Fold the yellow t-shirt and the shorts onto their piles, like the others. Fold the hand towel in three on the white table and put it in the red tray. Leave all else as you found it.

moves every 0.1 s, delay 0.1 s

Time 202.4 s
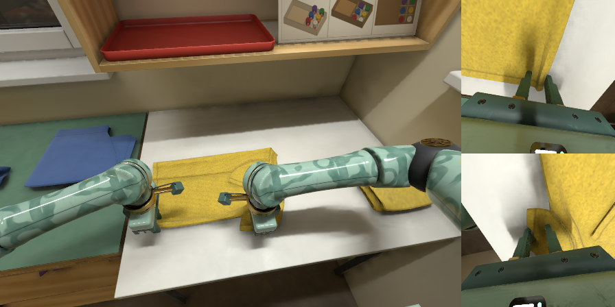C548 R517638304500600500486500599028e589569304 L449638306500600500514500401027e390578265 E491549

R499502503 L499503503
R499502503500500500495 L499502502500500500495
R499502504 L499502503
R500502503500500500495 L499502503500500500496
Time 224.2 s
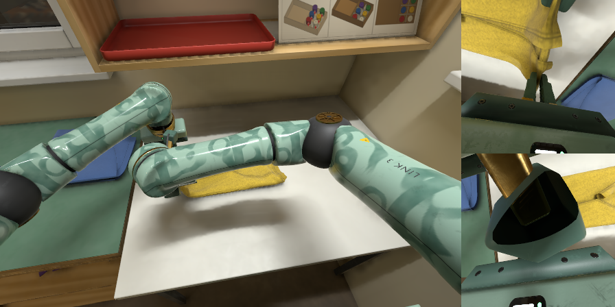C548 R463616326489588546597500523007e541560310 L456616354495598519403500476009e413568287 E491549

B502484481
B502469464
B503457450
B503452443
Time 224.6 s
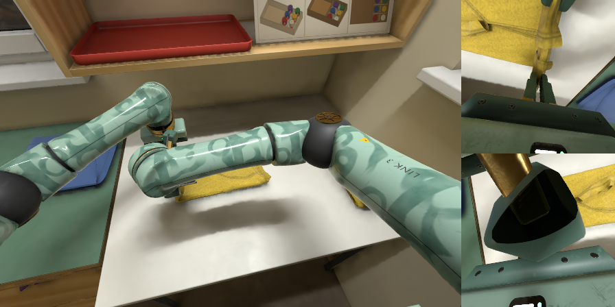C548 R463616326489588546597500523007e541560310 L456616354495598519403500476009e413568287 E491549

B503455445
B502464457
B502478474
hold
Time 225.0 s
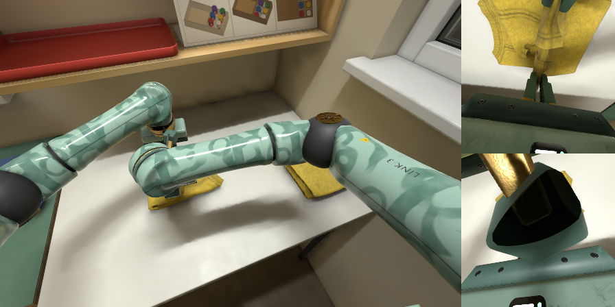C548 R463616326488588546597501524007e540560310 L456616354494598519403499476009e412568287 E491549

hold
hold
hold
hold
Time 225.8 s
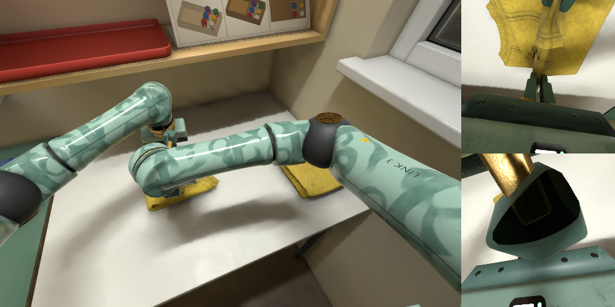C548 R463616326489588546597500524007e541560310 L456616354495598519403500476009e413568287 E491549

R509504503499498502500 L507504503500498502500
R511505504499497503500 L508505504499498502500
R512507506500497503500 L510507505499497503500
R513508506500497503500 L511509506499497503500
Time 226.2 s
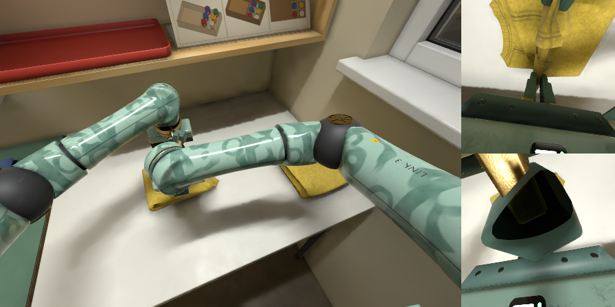C548 R467618328485588545596503527007e546562311 L459618356492598518404497473009e417568289 E491549

R514509506499496503500 L511510505500497503500
R513510505499496504500 L510510505500497503500
R512512504498497505500 L510511504499498504500
R511512504498499505500 L509512503498498505500
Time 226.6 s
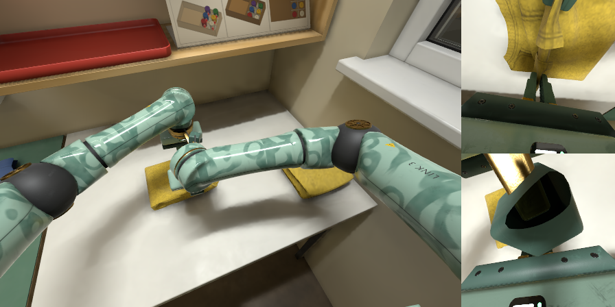C548 R473623331477587543594510532007e558566311 L464624358485598516406491468009e428569292 E491549

R510513504498499505500 L509513503498499506500
R509514504498499506500 L508513503499499506500
R509514503498499506500 L507513502499499505500
R507512502499499505500 L506512502499499505500
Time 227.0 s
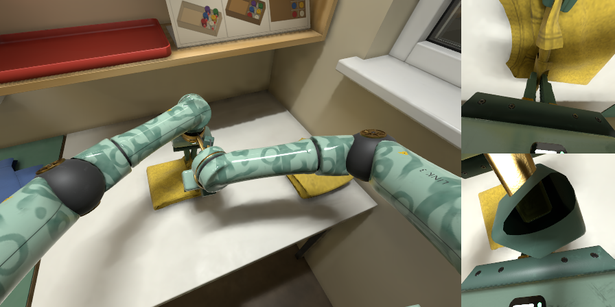C548 R477629333469586540593518533007e566570309 L467630360477597513407483467009e439568293 E491549

R505510501499499503500 L504509501499499504500
R503507500499499502500 L503506501
L501503500500500501500
R501501500 L500501500
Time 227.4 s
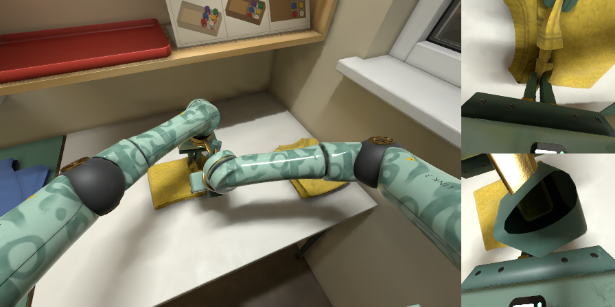C548 R478632333466586538592522534007e569572308 L469633360474596511408479466009e446568293 E491549

hold
hold
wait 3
L501500500
hold
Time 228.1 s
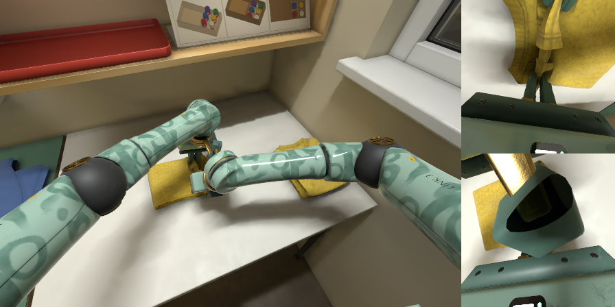C548 R479633333466586538592522534007e569572307 L469633360473596511408479466009e447568293 E491549

hold
hold
R502500500502500495507 L502500500502500495506
R504500501504500491519 L504500501504499490518
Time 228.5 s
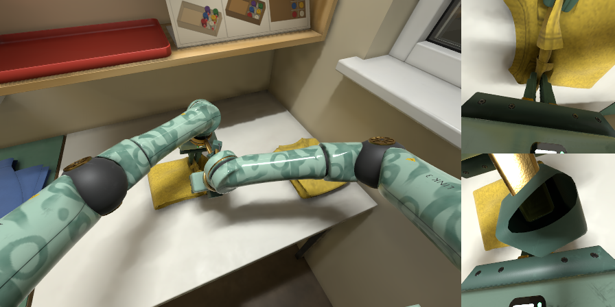C548 R479633333466586538592522534007e569572308 L469633360473596511408478466009e447567293 E491549

R505500502504499489500 L503501502504499489500
R507500502504499488500 L505500502504499489500
R510500504504500489500 L509500503504500490500
R512500504504500490503e493493503 L511501504504500490503
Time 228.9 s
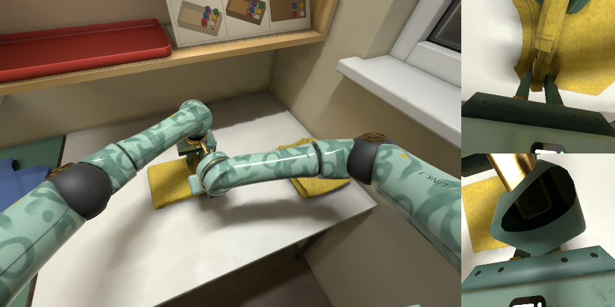C548 R482633334480588544593504536026e563570309 L471633361490598517407496464027e437571291 E491549

R514501505504500491500e496493503 L514501505504500490500
R514500505503500491500 L515500505504500491500
R515500505503501491500 L515500505503500492500
R515499505503500492500 L515499506503500492500
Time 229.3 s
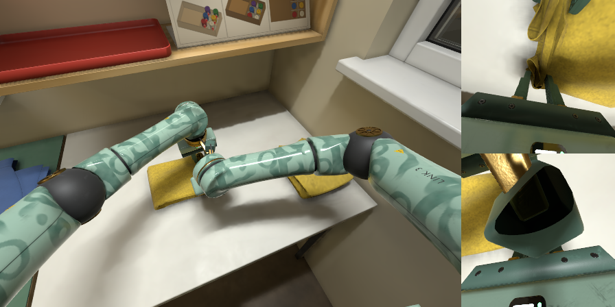C548 R487633336490587548593491536029e563568310 L477634363501598522407509465030e436572291 E491549

R513498504503500493500 L513498505503500493500
R510496503502500494503 L510496503503500494503
R505495502 L505495501502500496500
R501494500501500499503 L502494500
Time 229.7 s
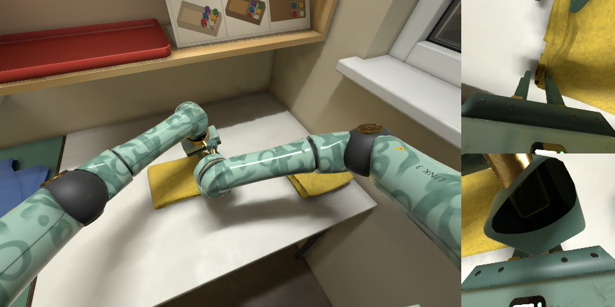C548 R492633338499586551591480535032e562566310 L482633365511596526408520465033e436573290 E491549

R500492499 L500493500
R500490499 L500490499500500500505
R500488499 L499487499
R499486499500500499505 L499485499
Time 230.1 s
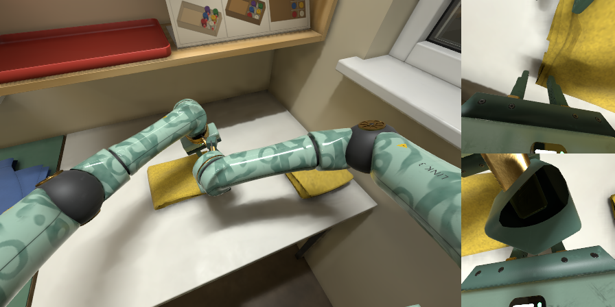C548 R492630338500586552591479535035e563565311 L482630365513596526409522465038e435573290 E491549

R499483498 L499483499
R499483498 L499484498
R499489499 L499489498
L500496499500500500503
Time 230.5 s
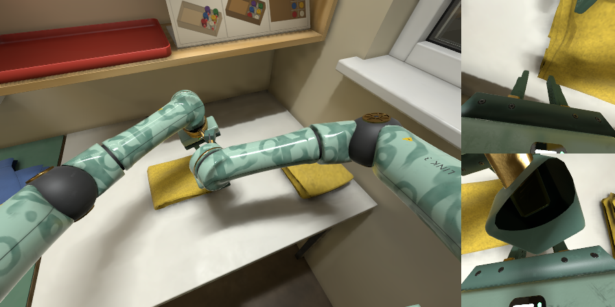C548 R492622338501586552591478535040e563561312 L482623365513596526409522465038e432570291 E491549

hold
hold
hold
hold
hold
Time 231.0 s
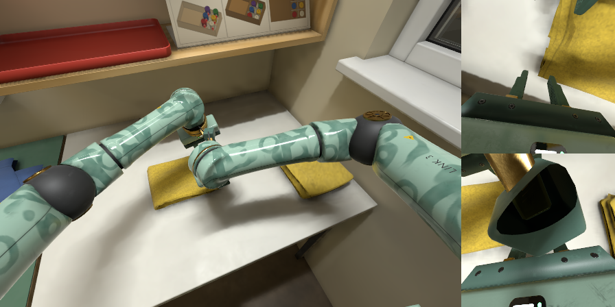C548 R492622338501586552591478535040e563561312 L482623365513596526409522465041e432570291 E491549

R500498498499500501500 L495497497500498500500
R500497496499501502500 L488495494499497501500
R499495494499501503500 L481494490499495501500
R497494493498500503500 L475492487499493502500
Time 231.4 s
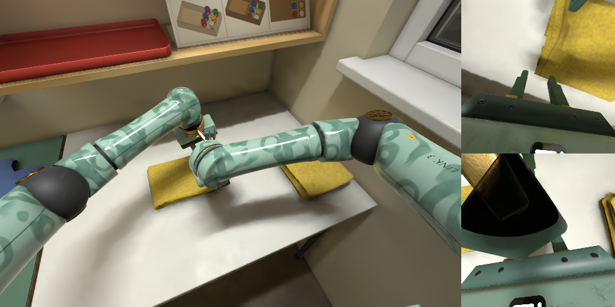C548 R492621336499586551592481534040e564561312 L477621362511596526410521461041e427571290 E491549

R496493492497500504500 L470490483499491503500e468498493
R495493491497500504500 L467489480499490503500
R493493490497500504500 L465490479499490503500
R492493491497500504500 L465490478498490502500
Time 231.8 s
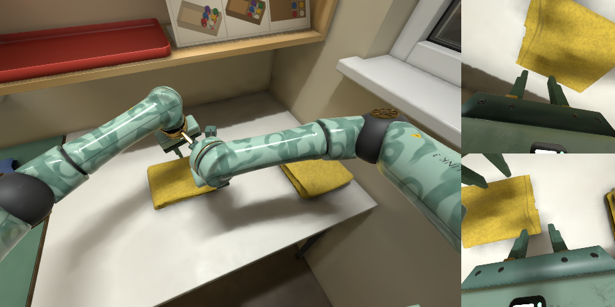C548 R490619333495588547593487535040e565560312 L466617356504596527415518451041e417570288 E491549

R491494492497500505500 L466490477498489503500
R490495492497500505500 L466490477498489503500
R490496492497500505500 L466491477498490503500
R489497493497500504500 L466492476498490503500
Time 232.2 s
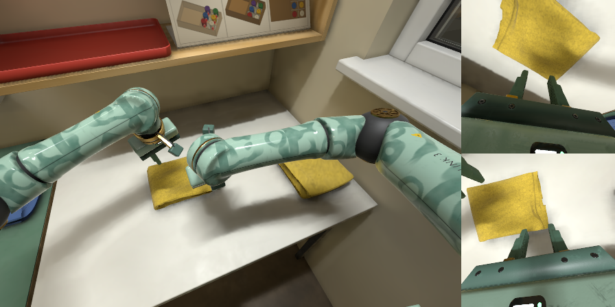C548 R486617330489589543593495536040e564560312 L451613347497597525423514438041e403568282 E491549

R488498494498501503500e493498501 L467492475498488502500
R487499494498501503500 L467492475498487500500
R486499495 L465493473498485498500
R485499496 L463494471498484497500
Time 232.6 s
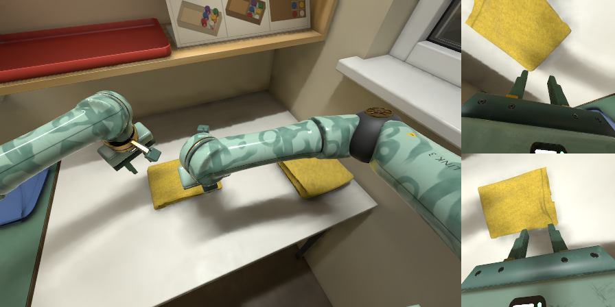C548 R481616327485590540594500535040e562560313 L437610336492597522435512425041e391565275 E491549

R483499497 L463494470498484497500
R481499497 L464494469498483496500
R480500497 L467495469498483496500
R479500498 L470495469498483496500
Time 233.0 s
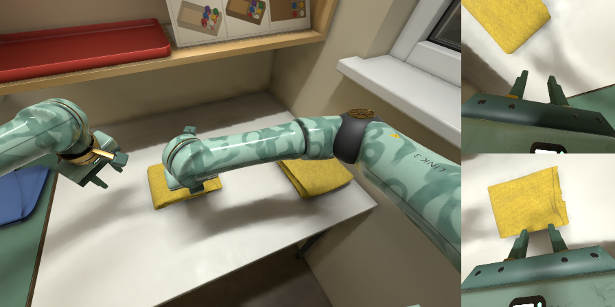C548 R472616326485590540594500535040e552560312 L420608322493598518458513410041e375559258 E491549

R478499498 L476495469498483496500
R476499498500499500503 L482495470498483496500
R475500499 L491496471497484496500
R473502501 L498496471495485496505
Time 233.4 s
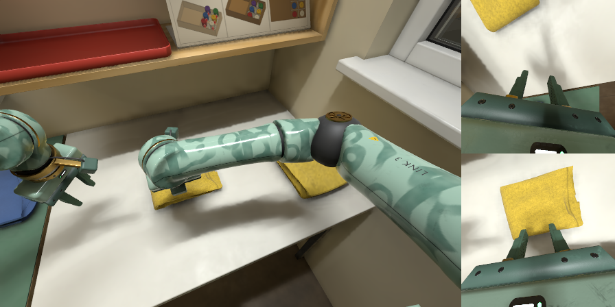C548 R463616326485590540594500535043e545560311 L412606311494599515479513403041e369556249 E491549

R469507504501500501503 L504495468494485496500
R466510506501500501505 L507495466493485497504
R466511508 L508496467494486497500
R469511508 L509497470494488497500
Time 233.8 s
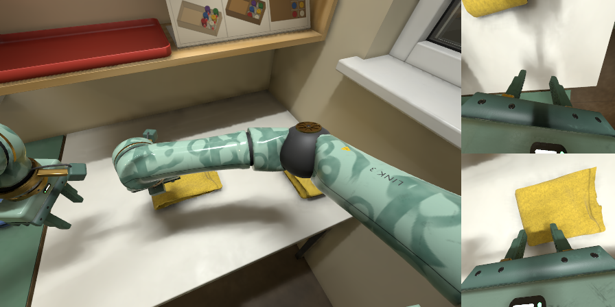C548 R450619328485590540594500535048e532562307 L414604297497600506501506400048e366551242 E491549

R475510507 L508497475495491497500
R483506505 L506498483497494498500
R492503503 L504499491
R498500501 L502499497499499500500
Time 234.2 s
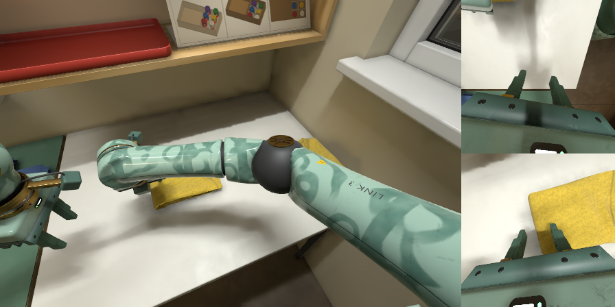C548 R440623331485590540594500535048e521564300 L417603288500600500514500401048e365549238 E491549

R500499500
R500499500500500500500
hold
hold
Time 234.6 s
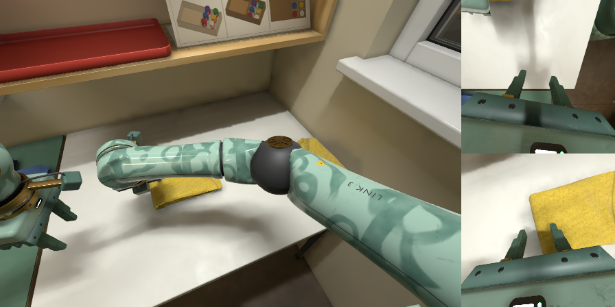C548 R440623331484590540594500535048e520564300 L417603288500600500514500401048e365549238 E491549

hold
hold
hold
R501500500
L501500499
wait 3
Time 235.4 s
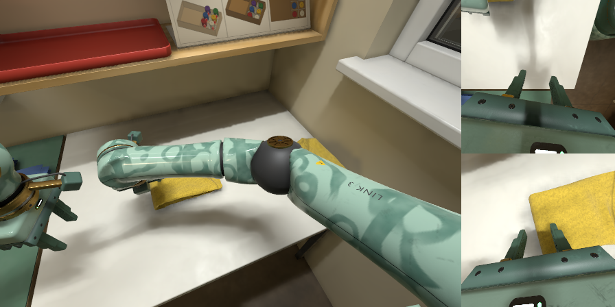C548 R440623331484590540594500535048e520564300 L417603288500600500514500401048e365549238 E491549

R501504501501499498500
R502508503502499496500
R501510503502498495500
R501510503502498495500
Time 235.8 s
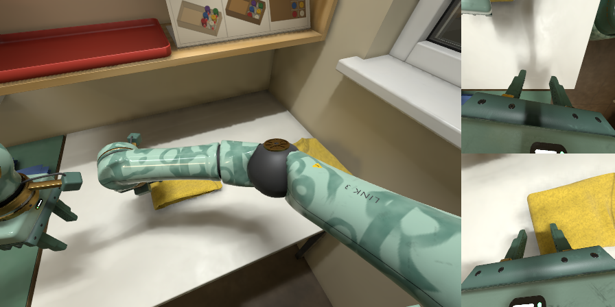C548 R440626332488590542593495537048e518565298 L417603288500600500514500401048e365549238 E491549

R502511502502498495500
R502511502502499496500
R501510502501499497500
R501510502
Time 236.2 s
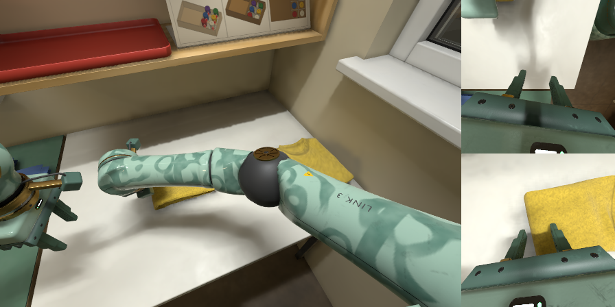C548 R441631333492590544592489538048e515566295 L417603288500600500514500401048e365549238 E491549

R502509501e499510493
R502508500501500500500e501512494
Re501507497
hold
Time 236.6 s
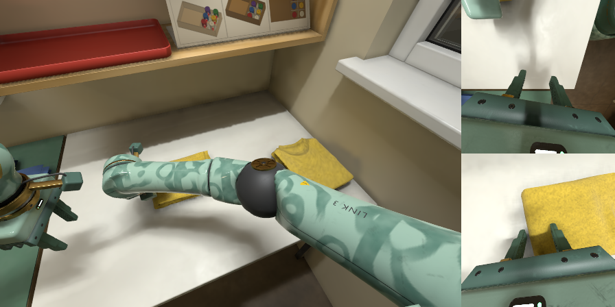C548 R441635334493589544591488539048e514569293 L417604288500600500514500401048e365549238 E491549

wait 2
R500500500
R500501501
R501502501
hold
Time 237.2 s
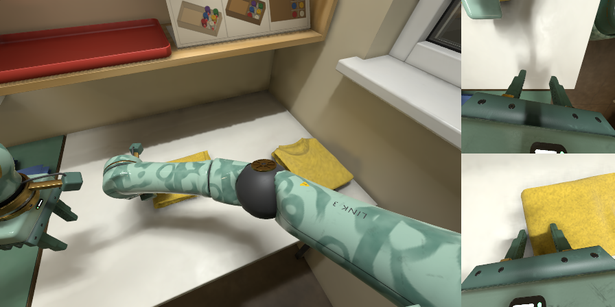C548 R441635334493589544591488539048e514570292 L417604288500600500514500401048e365549238 E491549

hold
hold
hold
R502500501e502504499 B499501500
R505500503 B498503501
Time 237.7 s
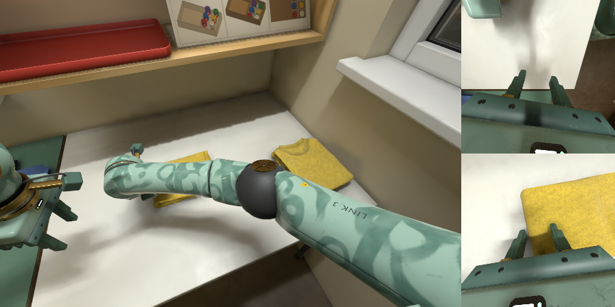C548 R442635334493589544591488539048e514571292 L417604288500600500514500401048e365549238 E491549

R507500503 B498505502
R509499505500501500500 B497507503
R511500507 B496509503
R513499507500501500500 B496510504
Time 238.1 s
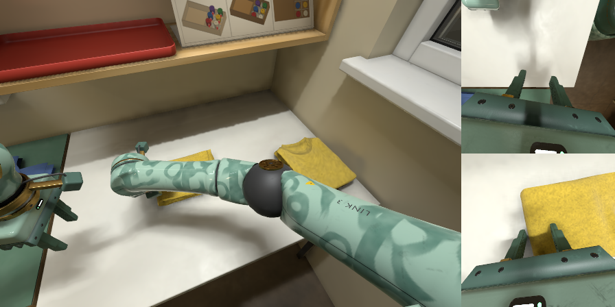C548 R446635336493589544592488538048e518572295 L417604288500600500514500401048e365549238 E491549

R514499508500501500500 B495511504
R516500509 B495512505
R518500509500501500500 B494513505
R518500510500501500500 B494514506
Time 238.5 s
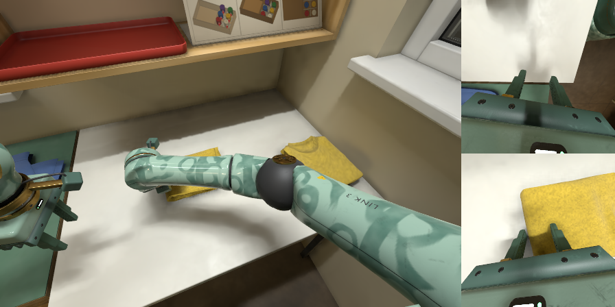C548 R451635340494589544592488537048e524573298 L417604288500600500514500401048e365549238 E491549

R519500510500502500500 B494515506
R519500510 B493515506
R519500510500501500500 B493515506
R520499510500501500500 B494515506
